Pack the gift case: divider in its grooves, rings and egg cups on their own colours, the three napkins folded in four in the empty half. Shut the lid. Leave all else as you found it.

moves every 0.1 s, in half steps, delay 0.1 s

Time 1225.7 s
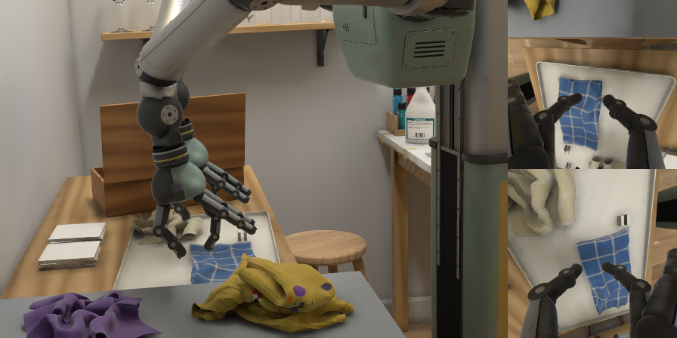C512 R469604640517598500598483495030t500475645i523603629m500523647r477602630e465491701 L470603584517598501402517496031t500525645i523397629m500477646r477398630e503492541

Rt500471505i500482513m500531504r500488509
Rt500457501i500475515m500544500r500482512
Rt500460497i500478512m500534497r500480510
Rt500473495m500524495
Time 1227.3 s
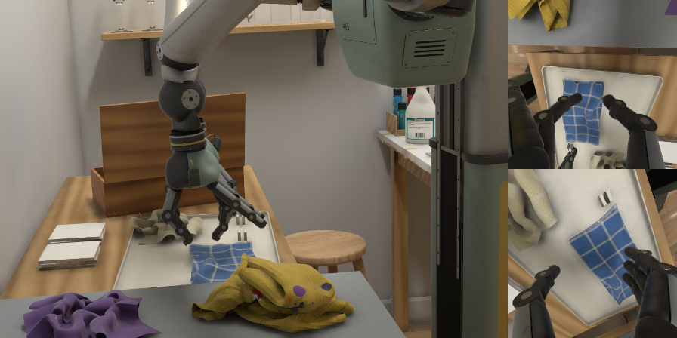C512 R472603634507600499590493457096t500441646i523554647m500554647r477554647e465492697 L474597581506600500400506495031t500525645i523397629m500477646r477398630e510486532

R514498483502534508500t500508499i500489500m500489499r500488500 L515482494499500507500
R513500482503534505500t500508499i500489500m500489500r500488500 L513484495
R511500483502534504500t500509500i500488500m500489500r500488500 L512486496500500504500
R510502481501536502500t500509500i500488500m500489500r500488500e500510479 L510488497
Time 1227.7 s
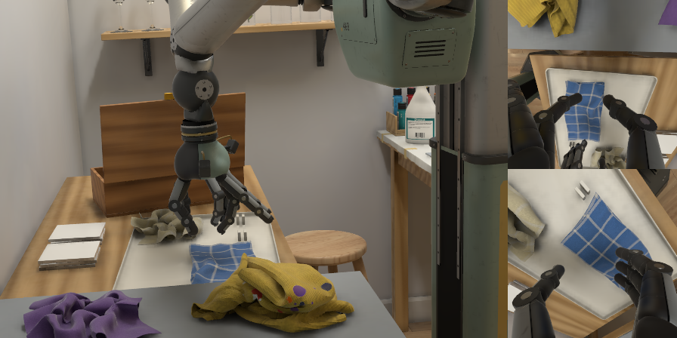C512 R474603630501600500576499436076t500448645i523541647m500542647r477540647e465494693 L476593579501600500400501495031t500525645i523397629m500477647r477398630e514484528

R513504482500536500500t500510500i500488500m500488500r500489500e502510478 L510488497
R515504481498536501500t500510500i500495500m500495500r500495500 L510490497
R514504479498538501500t500510500i500495500m500495500r500496500 L509492500
R512506480500536500500t500511500m500496500 L509492500
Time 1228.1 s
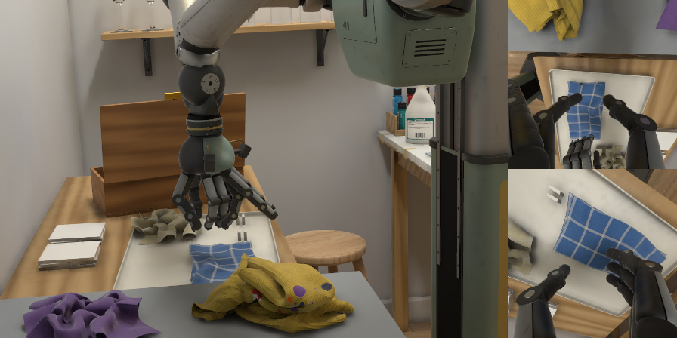C512 R477604625500600500556500417054t500458645i523529647m500530647r477528647e466497689 L478591578500600500400500495031t500525645i523397629m500477646r477398630e516482526

R513506482500536500500t500512500 L509490500
R513504482500536500500t500504499i500497499m500497499r500497499 L511490499
R515504481500536500500i500499500m500499500r500499500 L511490499
R514504479500536500500t500502500 L509490500
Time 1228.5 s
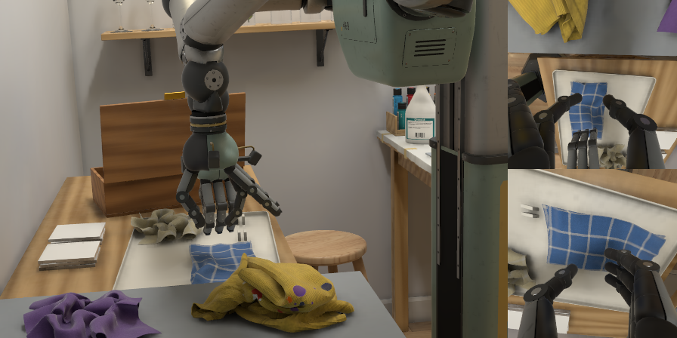C512 R479605621500600500531500405040t500469645i523526647m500526647r477526647e467501685 L480589577500600500400500495031t500525645i523397629m500477646r477398630e517481525

R512506480498538501500t500504500i500499500m500499500r500499500 L509490500
R510504488498528501500t500511498i500496499m500495499r500496499 L507492501
R506500494500514500500t500502500i500501500m500500499r500501500
Rm500501500r500501500
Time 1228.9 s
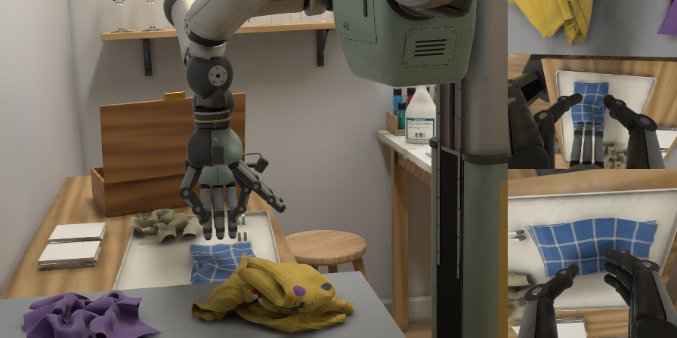C512 R481606616500600500506500400035t500472645i523525647m500525646r477525646e467504682 L481588577500600500400500495031t500525645i523397629m500477646r477398630e518480524

Rt500498501
Ri500501500
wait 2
R500500504 L502498504
hold
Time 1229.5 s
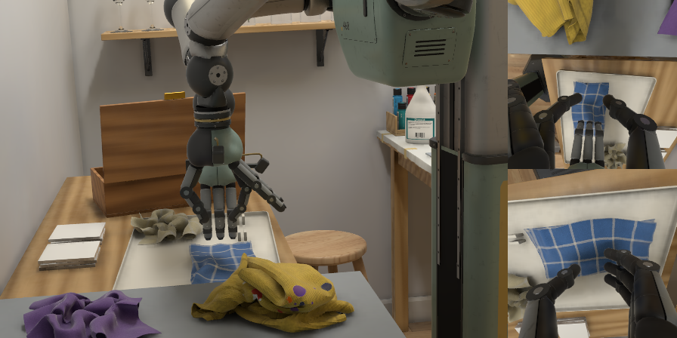C512 R482606616500600500505500400035t500473645i523526647m500526646r477525646e468505681 L481588577500600500400500495031t500525645i523397629m500477646r477398630e518480524

hold
hold
R503504501498498501500
R502510499
R502520499497496499500e501508497
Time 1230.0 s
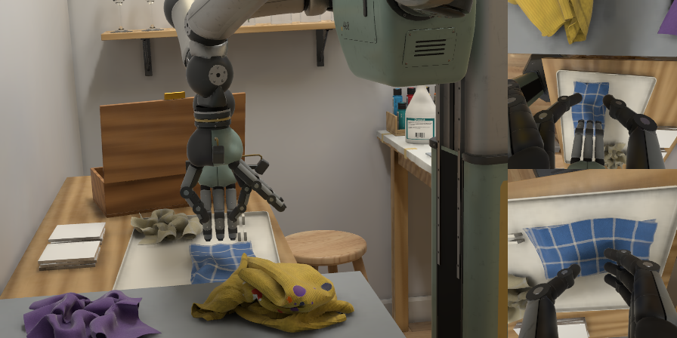C512 R481607616500600500506500400035t500473645i523526647m500526646r477525646e468505681 L481588577500600500400500495031t500525645i523397629m500477646r477398630e518480524

R503530496497496499500
R503536496497496499500
R504536495497496499500
R504530498498496501500
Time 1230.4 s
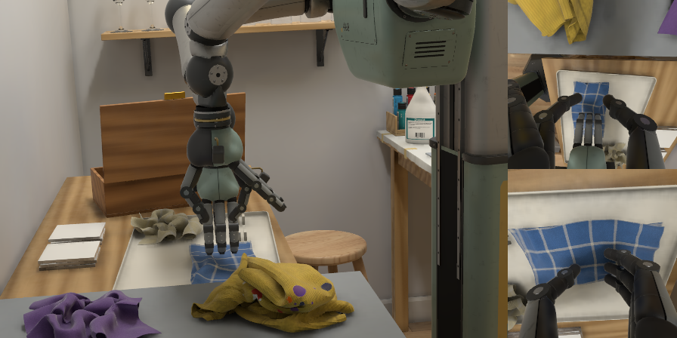C512 R482614615501600498508498400035t500473645i523526647m500526646r477525646e468508681 L481587577500600500400500495031t500525645i523397629m500477646r477398630e518481524

R503524501
R501516502498498501500
R501512502
R501508502
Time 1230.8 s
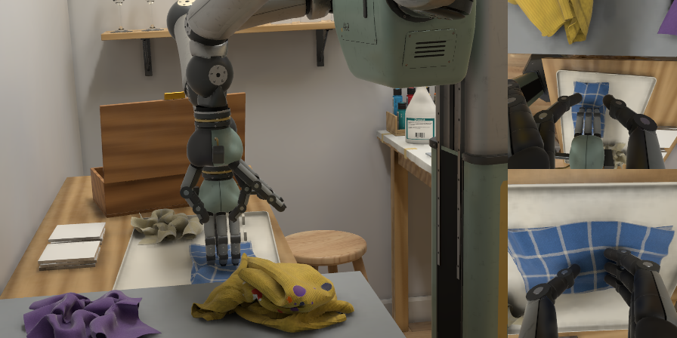C512 R482619615500600497510497401035t500473645i523526647m500526646r477525646e469512680 L481588577500600500400500495031t500525645i523397629m500477646r477398630e518480524

hold
R501500502
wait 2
R501500502
R501502502
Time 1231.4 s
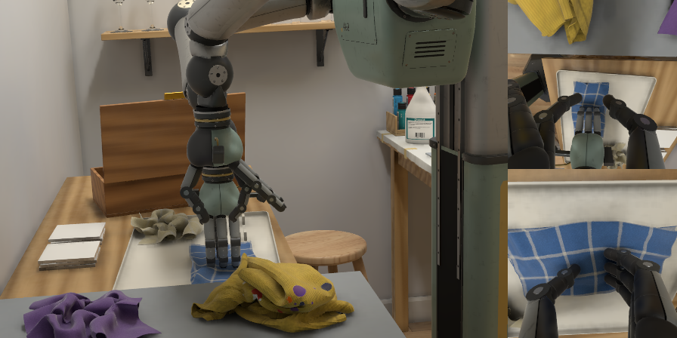C512 R482620615500600497510497401035t500473645i523526647m500526646r477525646e469513680 L481588577500600500400500495031t500525645i523397629m500477646r477398630e518481524

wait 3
R501502502
R501504502
Rt500499500
hold
hold
Rt500507501i500496501m500496501r500496501
hold
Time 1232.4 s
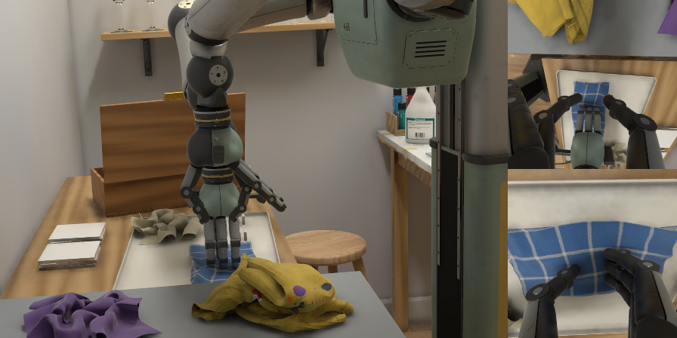C512 R482621615500600498510498401035t500473645i523526647m500526646r477525646e469513679 L481588577500600500400500495031t500525645i523397629m500477646r477398630e518481524

Rt500508501i500496501m500495501
Rt500509500i500496501m500494500r500496501
Rt500509500i500495501m500493500r500496501
Rt500510499i500495500m500493499r500495500
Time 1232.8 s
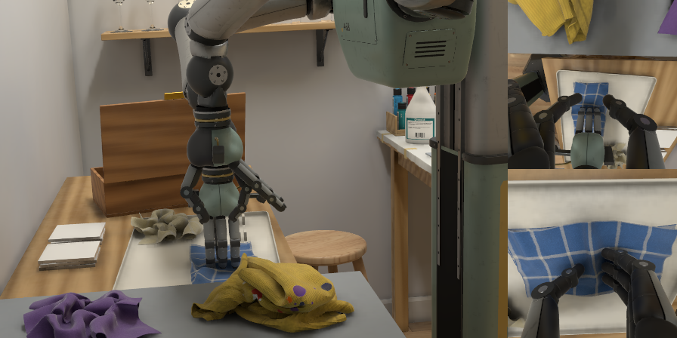C512 R482621615500600498510498401023t500480645i523522648m500521647r477522647e469513679 L481588577500600500400500495031t500525645i523397629m500477646r477398630e518481524

Rt500510499i500494500m500493499r500494500
Rt500509498i500493499m500493498r500494499
R503504505i500494499m500493498r500494499
Ri500494499m500493498r500494499
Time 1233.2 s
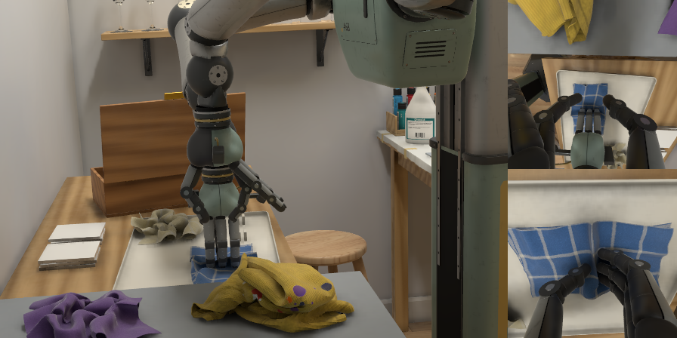C512 R482621614501600497510497401004t500491644i523516648m500513646r477516648e469513680 L481588577500600500400500495031t500525645i523397629m500477647r477398630e518481524

Rm500493498
hold
R502502504
hold
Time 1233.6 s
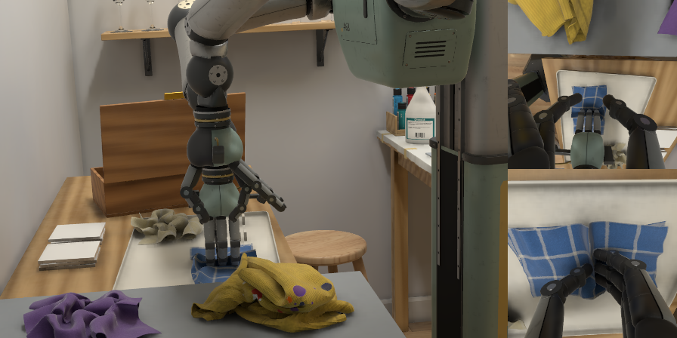C512 R482621614500600497510497401000t500492644i523511647m500510646r477510647e469513680 L481588577500600500400500495031t500525645i523397629m500477646r477398630e518481524

hold
R502500504
R502496504
R502488504
R502478504
R504468503
R505462502
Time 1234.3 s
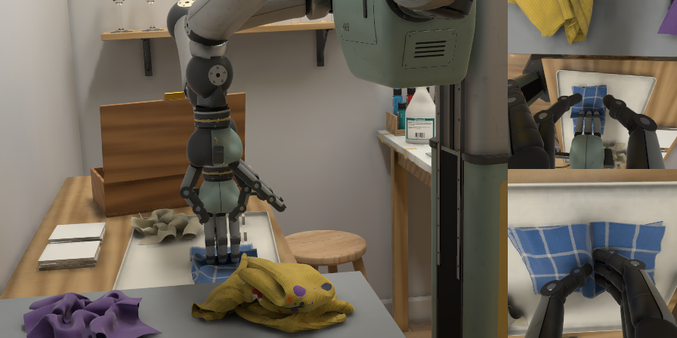C512 R482619615500600497510497401000t500492644i523510647m500509646r477510647e469512680 L481588577500600500400500495031t500525645i523397629m500477646r477398630e518481524

R506458503503502501500e497470495
R507454505
R509450504503502501500
R512448505502504499500
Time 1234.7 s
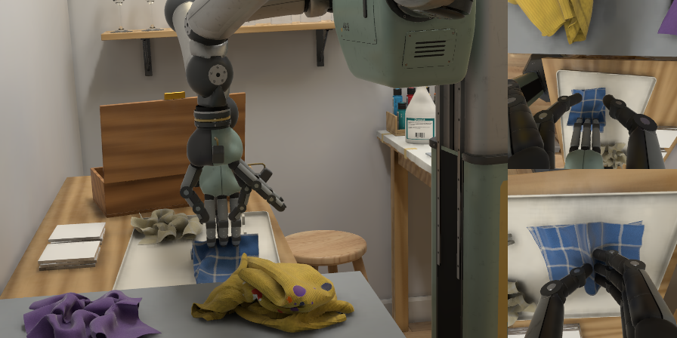C512 R483610615500600498510498400000t500492644i523510647m500509646r477510647e468506680 L481587577500600500400500495031t500525645i523397629m500477646r477398630e518480524

R514448506e497458495
R517448507502502499500e501444493 Le498500501
R522448507502502499500e502446495
R523448508500504500500e504450498
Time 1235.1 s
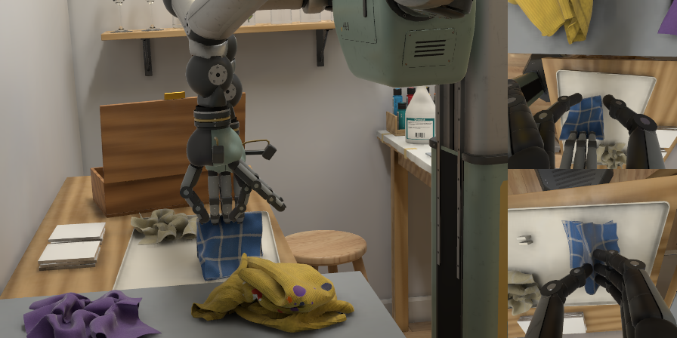C512 R486599616500600499508499400000t500492644i523510647m500509646r477510647e467497680 L481587577500600500400500495031t500525645i523397629m500477647r477398630e518480524

R520452507e504450500
R517460507500502500500e504460500
R514472506
R509482504
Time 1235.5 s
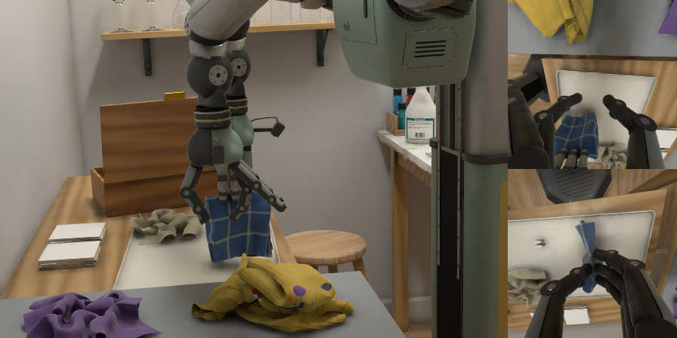C512 R490589617500600499505500400000t500492644i523510647m500509646r477510647e468486680 L481588577500600500400500495031t500525645i523397629m500477646r477398630e518480524

R506490503
hold
R501498502
hold
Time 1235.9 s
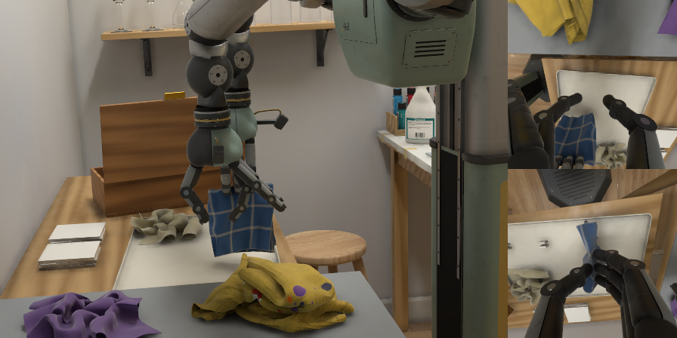C512 R491586617500600500505500400000t500492644i523510647m500509646r477510647e468485680 L481588577500600500400500495031t500525645i523397629m500477646r477398630e518480524

hold
hold
hold
hold
